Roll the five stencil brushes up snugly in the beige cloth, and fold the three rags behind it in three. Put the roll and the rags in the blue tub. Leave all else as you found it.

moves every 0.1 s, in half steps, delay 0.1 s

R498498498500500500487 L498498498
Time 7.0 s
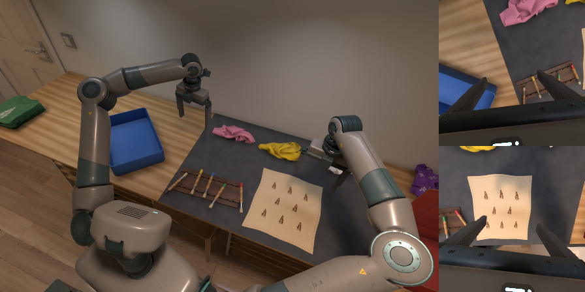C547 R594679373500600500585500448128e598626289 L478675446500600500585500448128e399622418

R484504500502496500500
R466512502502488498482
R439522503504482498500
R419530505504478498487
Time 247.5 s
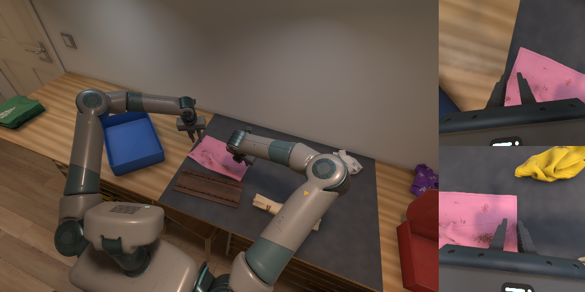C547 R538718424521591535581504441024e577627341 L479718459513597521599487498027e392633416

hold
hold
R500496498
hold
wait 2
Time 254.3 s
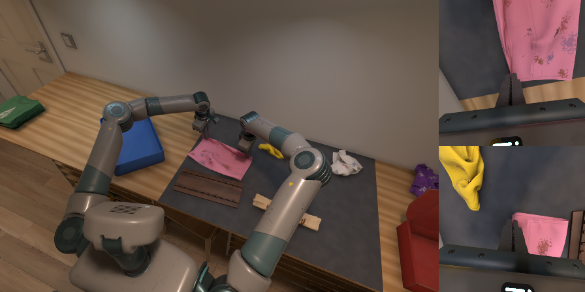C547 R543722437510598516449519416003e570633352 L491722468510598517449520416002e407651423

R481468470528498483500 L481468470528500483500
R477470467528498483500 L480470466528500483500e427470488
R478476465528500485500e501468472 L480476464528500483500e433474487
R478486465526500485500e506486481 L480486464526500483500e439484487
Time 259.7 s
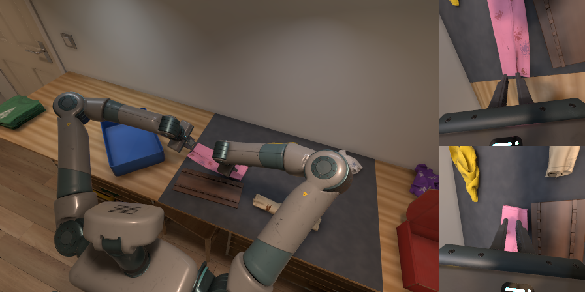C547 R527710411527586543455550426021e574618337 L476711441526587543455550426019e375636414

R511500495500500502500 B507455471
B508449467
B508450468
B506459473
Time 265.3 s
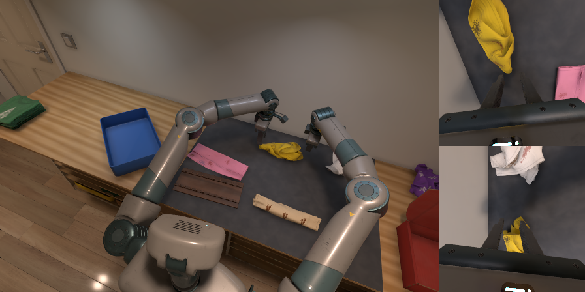C547 R615704441519593532459537417040e608642333 L560710454507599512456514411040e476647412

R490496495501536524500 L502504502496486502500
R489496495501540526500 L504506504496484502500
R487494495501542528500 L504508504496484502500
R485492492501542528500 L506508505494486501500
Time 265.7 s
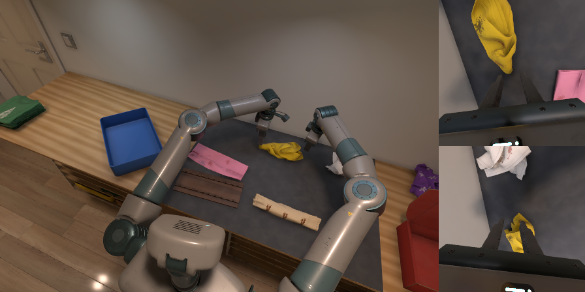C547 R614704440513595529439531427040e607643334 L560711455505599510463511408043e479649411

R483492494501542528500 L505508507494486501500
R483494492501542528500 L505508507494484503504
R483494494501542528500 L507510507496484504500
R483492494501542528500 L505512507496484504504
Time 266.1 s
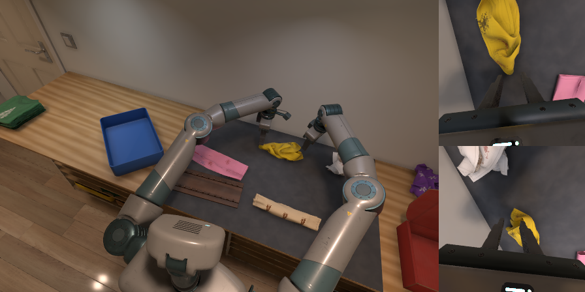C547 R612703439504596527420520444040e607644335 L562713456504600506471507405047e484652409

R483490494501540528500 L507512507496484502500
R483490494501540528500 L505512507496484502500
R482490496501542528500 L505514507496484502500
R484492496501540526500 L504512504496486502500
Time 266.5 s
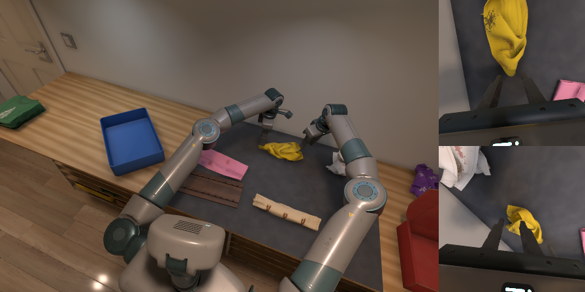C547 R609702439495596528407506464040e608645335 L563715458502600504479504402049e491656406

R488494497502528520500 L500508500496490502500
R492496497501516510500
Le521526490
L494500495
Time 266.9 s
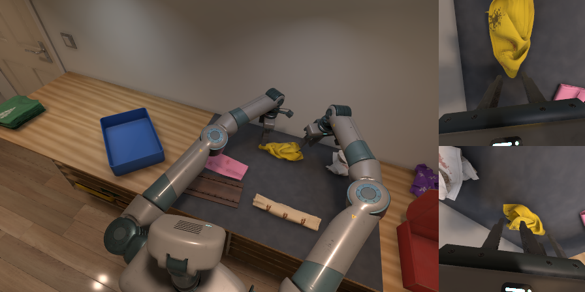C547 R608701439490595529402496479040e609645333 L564716458501600501484501401049e499660402

R494496499500500500500 Le510528497
hold
Le511522495
hold
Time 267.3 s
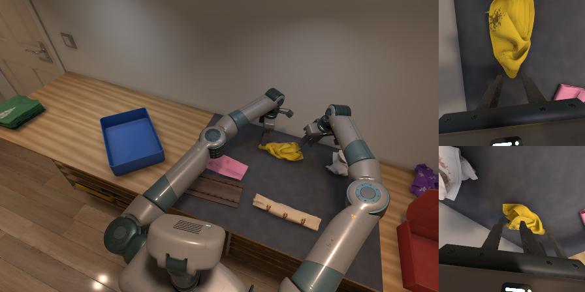C547 R608701439490595529402496479040e609645334 L564717459501600501485501401049e499662403

Le511522493
hold
R498498498 Le513520491
hold
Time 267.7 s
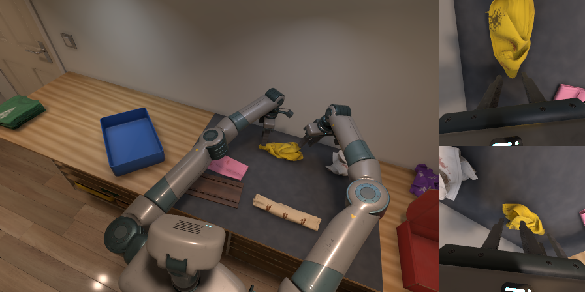C547 R608701439490595529402496479040e609645334 L564717459501600501485501401049e499665403

Le515518490
hold
Le513514489
hold
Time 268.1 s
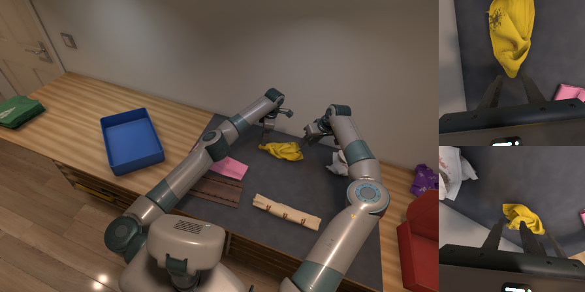C547 R608701439490595529402496479040e609645334 L564716459501600501485501401049e500668403

Le518512486
hold
Le516510486
L492500495
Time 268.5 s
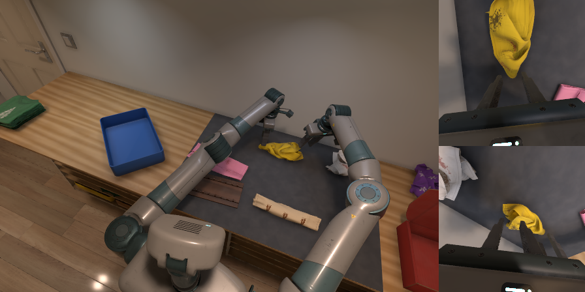C547 R608701439490595529402496479040e609645334 L564716459501600501485501401049e502670402

Le516504486
hold
R494496497500504504500 L492500495500498500503
R490496497501516512500 L494506495500494502500
